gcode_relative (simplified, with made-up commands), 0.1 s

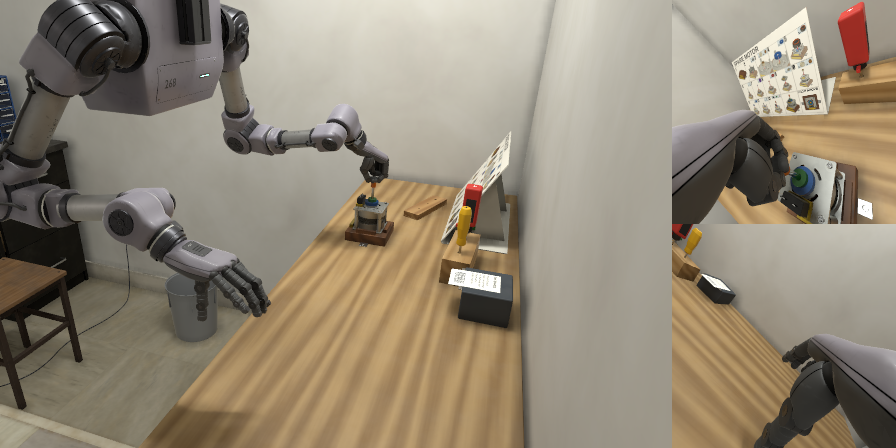R 323 -291 177, 35 -8 -93, 93 13 34, 96, tips 15 -12 123, 26 105 124, 5 106 125, -16 106 122, -40 102 103. L 387 439 165, 0 0 -100, -71 -70 0, 0, tips 12 -50 101, 20 -39 102, 5 -44 68, -12 -41 60, -27 -39 54. Base. Camera 698 -911 658, -27 87 -41, 95 31 3

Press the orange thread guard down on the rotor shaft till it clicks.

T2 G91 G1 X0.2 Y0.9 Z-3.3 A0.0 B0.0 C0.0 S0.5
T2 M100 (thumb) -5.8 19.7 22.0
T2 M100 (index) 1.4 -18.6 24.0
